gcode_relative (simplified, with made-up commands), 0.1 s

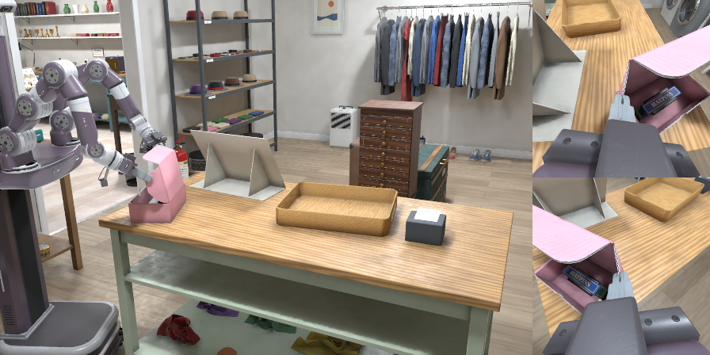R 515 -146 971, 67 44 -60, 62 -78 12, 2. L 510 160 969, 67 -43 -60, -61 -78 -12, 2. Base. Camera 1098 -1895 1514, -8 95 -30, 100 7 -2

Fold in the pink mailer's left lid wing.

T1 G91 G1 X-0.7 Y2.3 Z-0.7 A0.2 B-0.2 C-4.1 S0.1
T2 G91 G1 X-0.5 Y-4.2 Z-0.9 A-0.9 B-0.1 C3.9 S0.0
